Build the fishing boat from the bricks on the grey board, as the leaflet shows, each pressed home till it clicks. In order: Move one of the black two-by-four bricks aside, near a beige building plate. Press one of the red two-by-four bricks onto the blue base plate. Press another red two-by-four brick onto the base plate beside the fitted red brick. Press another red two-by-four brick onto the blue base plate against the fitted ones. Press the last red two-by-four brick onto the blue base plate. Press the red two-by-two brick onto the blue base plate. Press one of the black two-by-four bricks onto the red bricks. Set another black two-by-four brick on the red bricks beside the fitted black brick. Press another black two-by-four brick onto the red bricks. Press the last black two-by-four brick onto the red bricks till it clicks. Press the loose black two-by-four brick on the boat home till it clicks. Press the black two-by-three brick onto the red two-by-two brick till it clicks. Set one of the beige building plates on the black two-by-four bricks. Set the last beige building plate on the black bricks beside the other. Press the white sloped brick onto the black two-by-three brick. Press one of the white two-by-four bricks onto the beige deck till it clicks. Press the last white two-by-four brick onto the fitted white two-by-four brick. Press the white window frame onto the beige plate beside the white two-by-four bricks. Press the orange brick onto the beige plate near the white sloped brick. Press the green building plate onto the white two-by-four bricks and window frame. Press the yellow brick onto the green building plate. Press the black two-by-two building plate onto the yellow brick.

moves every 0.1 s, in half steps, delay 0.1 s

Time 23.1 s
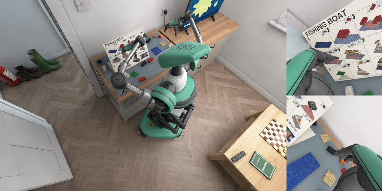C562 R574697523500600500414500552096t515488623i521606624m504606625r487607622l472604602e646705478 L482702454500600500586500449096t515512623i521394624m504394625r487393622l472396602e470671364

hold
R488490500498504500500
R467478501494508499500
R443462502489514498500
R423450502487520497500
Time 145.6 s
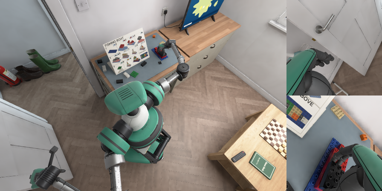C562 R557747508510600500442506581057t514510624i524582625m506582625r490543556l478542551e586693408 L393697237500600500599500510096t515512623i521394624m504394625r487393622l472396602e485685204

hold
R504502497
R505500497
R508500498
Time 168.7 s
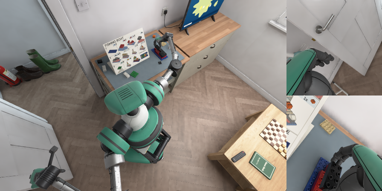C562 R546738522500600500442500582059t515509624i524583625m507583626r490542556l478542551e574698421 L393697237500600500599500510096t515512623i521394624m504394625r487393622l472396602e485685204

R500500500
R498504500495498495500t502523497i499489499m499488497r500501501l500500501
R498508500485496487500t503537492i499482497m499481495
R498514500480496482500t504542490i498480497m499479494
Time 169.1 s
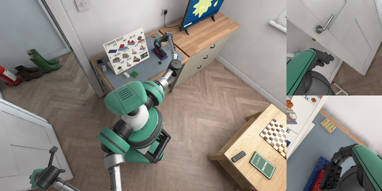C562 R547739522505600495441507581058t515509624i524582625m506582625r490543557l478542551e570698423 L393697237500600500599500510096t515512623i521394624m504394625r487393622l472396602e485685204

R496526503479498480500t503542489i498479497m499478494r500500499
R495530503484500483500
R496528501l500500499
R500520500
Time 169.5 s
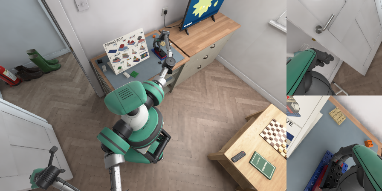C562 R546744522516598484442522579057t515510624i523582625m506582625r490543556l478542551e562699429 L393697237500600500599500510096t515512623i521394624m504394625r487393622l472396602e485685204

R502514500
R500508498
R500504498
R502502500
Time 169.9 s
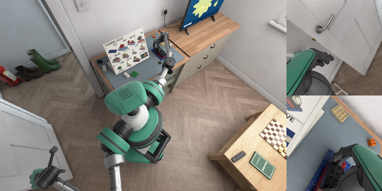C562 R546747521516598485442522579057t515510624i523582625m506582625r490543556l478542551e562700428 L393697237500600500599500510096t515512623i521394624m504394625r487393622l472396602e485685204

R506500501
R508500500
R508500498
R508502498
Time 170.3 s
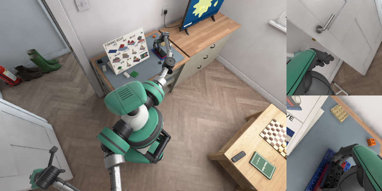C562 R547747522515598485442521579057t515510624i523583625m506582625r490543556l478542551e563700428 L393697237500600500599500510096t515512623i521394624m504394625r487393622l472396602e485685204

hold
hold
hold
R502498500
R498496500t501532494i499483498m500483496
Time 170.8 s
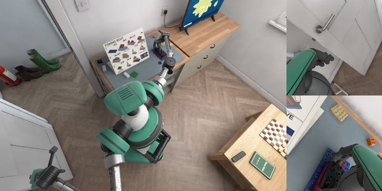C562 R548747522515598485442521579057t515510624i523583625m506582625r490543556l478542551e563700428 L393697237500600500599500510096t515512623i521394624m504394625r487393622l472396602e485685204

R498496500500500500500t500511499i500494500m500494499
Rt500499500i500501500m500501500
Ri500502500
Rt500499500i500502500m500502500
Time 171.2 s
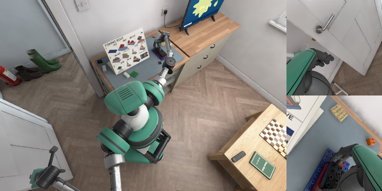C562 R548746522515598485442521579061t515508624i523584625m506583625r490543556l478542551e563700428 L393697237500600500599500510096t515512623i521394624m504394625r487393622l472396602e485685204

Rt500499500i500502500m500502500
Rt500495500i500505500m500506500r500499501l500499501
Ri500506500m500506500r500497503
Rt500498500i500503500m500503500r500498506l501498505
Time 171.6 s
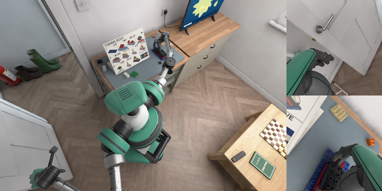C562 R547746522515598485442521579071t515504624i524589625m506589625r490541557l478541551e563700428 L393697237500600500599500510096t515512623i521394624m504394625r487393622l472396602e485685204

Rt500501500i500499500m500499500r500499504l501499503
R498498500r500500503l501499506
R498488500r500500502
R496478503502500502500t500501500r500500502l500499504
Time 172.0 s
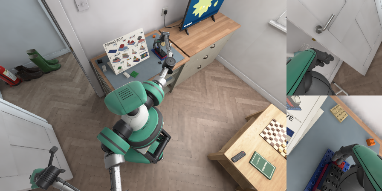C562 R547745522516598485442521579070t515504624i524588625m506588625r490540562l479539558e562699429 L393697237500600500599500510096t515512623i521394624m504394625r487393622l472396602e485685204

R500478500508500509500r500500502l500500502
R504482497515500515500t500501500r500500502
R509484494521500520500r500500502
R507486494521500520500r500500502
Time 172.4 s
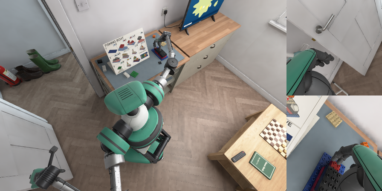C562 R547741522504600497441505580069t515505624i524588625m506588625r490540565l478539560e570698424 L393697237500600500599500510096t515512623i521394624m504394625r487393622l472396602e485685204

R504492497513500514500
hold
hold
hold
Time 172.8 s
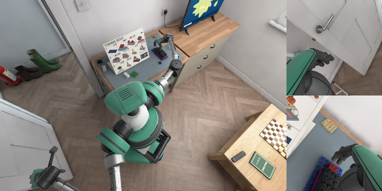C562 R547740522500600500441500580069t515505624i524588625m506588625r490540566l478539560e574697421 L393697237500600500599500510096t515512623i521394624m504394625r487393622l472396602e485685204

hold
R502498498
R505498497t500505500i500495500m500495500
R513500495
R516500497t500505500i500495500m500495500
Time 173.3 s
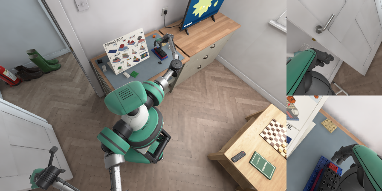C562 R548740521500600500441500580063t515507624i524586625m506586625r490540566l478539560e575697420 L393697237500600500599500510096t515512623i521394624m504394625r487393622l472396602e485685204

R510500498t500508500i500497500m500496500r500500499l500500499
Rt500501500i500499500m500499500r499500500l501500500
hold
Rt500503500i500495500m500495500
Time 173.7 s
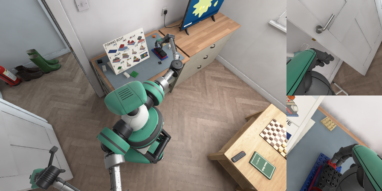C562 R550740521500600500441500580055t515512624i523582625m506582625r490540566l479539559e575697420 L393697237500600500599500510096t515512623i521394624m504394625r487393622l472396602e485685204

Rt500510500i500489500m500489500
Rt500505500i500498500m500498500r501500500
Rt501518497i499492499m500492498r501501498l500500498
Rt500502500i500497500m500497500r501500500l500499500
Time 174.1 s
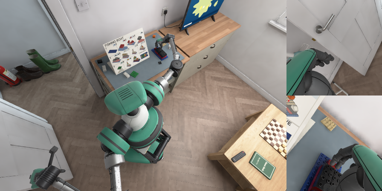C562 R550740521500600500441500580033t516525623i523573625m506573625r490541565l479539559e575697420 L393697237500600500599500510096t515512623i521394624m504394625r487393622l472396602e485685204

Rt500502500i500497500m500497500l500500501
Rt501513497i500491498m500492498r499500499l500500499
Rt500498500i500499500m500499500r499500500l500501500
Rt499500501i500497501m500497501
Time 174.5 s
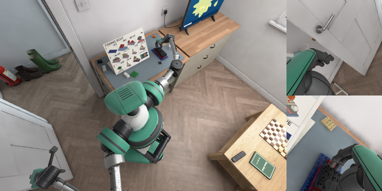C562 R550740521500600500441500580021t516531623i523567624m506567624r490540565l479539559e575697420 L393697237500600500599500510096t515512623i521394624m504394625r487393622l472396602e485685204

Rt499498502i501498501m500498502r500500501l500500501
Rt500502501i500495500m500496500
Rt500504500i500494500m500495500
Rt500505500i500495500m500495500
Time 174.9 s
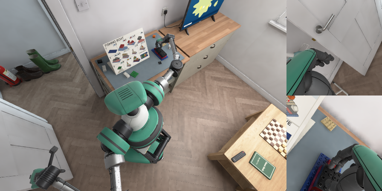C562 R550740521500600500441500580019t515530624i524563626m506564625r490540566l478539560e575697420 L393697237500600500599500510096t515512623i521394624m504394625r487393622l472396602e485685204

Rt500505500i500495500m500495500
Rt500504500i500494500m500495500
Rt500505500m500495500
Rt500504499i500497499m500498499
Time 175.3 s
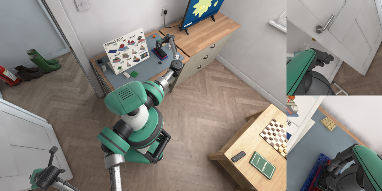C562 R550740521500600500441500580008t515535625i524557626m506558626r490540566l478539560e575697420 L393697237500600500599500510096t515512623i521394624m504394625r487393622l472396602e485685204

Rt501513496i499494498m500494497r500500498l501500498
R500504500t500501500i500501500m500499500r500500501l501500500
R500512500i500502501r500500501
R500518500t499495502l500500501
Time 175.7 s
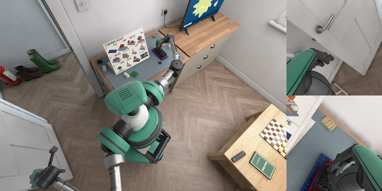C562 R550742521500600500441500580001t516539624i523556625m506555625r490540566l479539559e575697420 L393697237500600500599500510096t515512623i521394624m504394625r487393622l472396602e485685204

R500518500
R500516498
R502516498
R502520500
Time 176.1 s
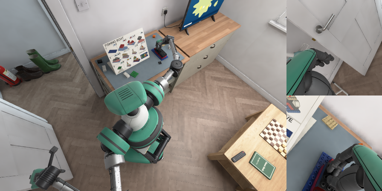C562 R549744521499600501441499580004t515537625i523556625m506556625r490540566l479539560e575697419 L393697237500600500599500510096t515512623i521394624m504394625r487393622l472396602e485685204

R502524500i501500500
R502526500m500501501
Rm500502502
Rm501503502
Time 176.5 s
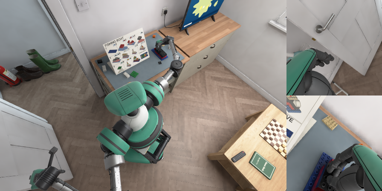C562 R549744521499600502441498581003t515537625i524555625m506554624r490540566l479539560e575697419 L393698236500600500599500510096t515512623i521394624m504394625r487393622l472396602e485685204

Ri501502501
R504522499495500497500m501504503
Ri501503501
Rm500505503
R504526501i500503501
R504530501m500506503
R504532501
Rm500507504
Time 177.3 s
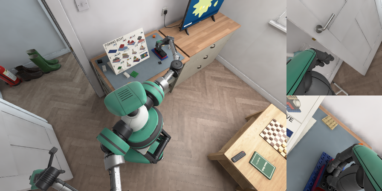C562 R549745521498600502441498581003t515537625i524556625m506554624r490540566l479539560e575697419 L393698236500600500599500510096t515512623i521394624m504394625r487393622l472396602e485685204

R504522501
R504508501m501508504
R502496502
R502486502m501508503
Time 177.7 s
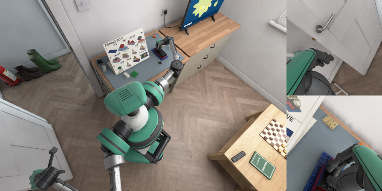C562 R550744520500600501441499581005t515537625i524557626m506555625r490540566l479539560e575697419 L393697237500600500599500510096t515512623i521394624m504394625r487393622l472396602e485686204

R500476502
R500468500i500499500m500498499
R500470500m499495498
Ri500498500m499495498
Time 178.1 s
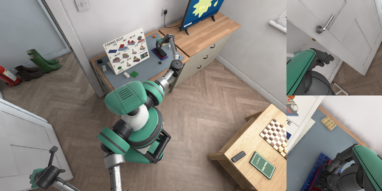C562 R550739521500600500441500581007t515537625i524558626m507561627r490540566l479539560e575697420 L393697237500600500599500510096t515512623i521394624m504394625r487393622l472396602e485685204

hold
Ri500499499m500498499
hold
R501508496
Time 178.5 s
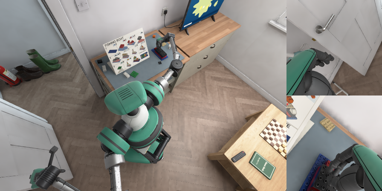C562 R550738521500600500441500581004t515537625i524556625m506556625r490540566l479539560e575697420 L393697237500600500599500510096t515512623i521394624m504394625r487393622l472396602e485685204

R506526491
R509534492
R505528495
R500520498
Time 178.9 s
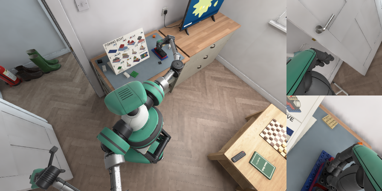C562 R551744519500600500441500581004t515537625i524556625m506556625r490540566l479539560e577697418 L393697237500600500599500510096t515512623i521394624m504394625r487393622l472396602e485685204

R498516500
R498518500
R500522502
R500522502t502500500
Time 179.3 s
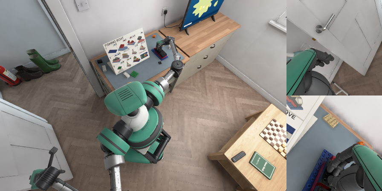C562 R551745519500600501441499581004t513538624i524556625m506556625r490540566l479539560e577697418 L393697236500600500599500510096t515512623i521394624m504394625r487393622l472396602e485685204

R499522504t503500500
R499522504
Rt504499501
hold
R499524504t505499501
R499530504
R498532502t505499501
hold
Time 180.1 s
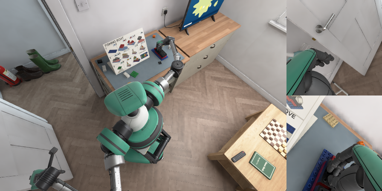C562 R551746519500600501441499581001t515539624i524554624m506555624r490540566l479539560e577697418 L393698236500600500599500510096t515512623i521394624m504394625r487393622l472396602e485685204

R500518502t504497501i500503501m500502502
R500502502
R500490502
R502480500t504496501i501503502m501503502
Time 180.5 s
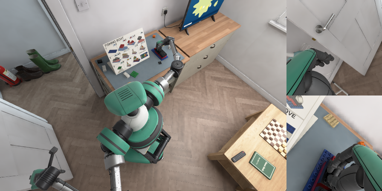C562 R551745520500600500441500581003t516538624i523556625m506556625r490540566l479539560e576697418 L393697237500600500599500510096t515512623i521394624m504394625r487393622l472396602e485686204

R500470498i500502501m501502501
R500464498t499500500i500499500m500500499
R500472500t497501499m500499499e497506505
R500488502t497502499
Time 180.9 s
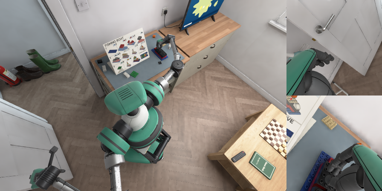C562 R551739519500600500441500581006t518536625i524557626m507557625r490540566l479539560e576697418 L393697237500600500599500510096t515512623i521394624m504394625r487393622l472396602e485685204

hold
hold
Rt499500500
R502508498
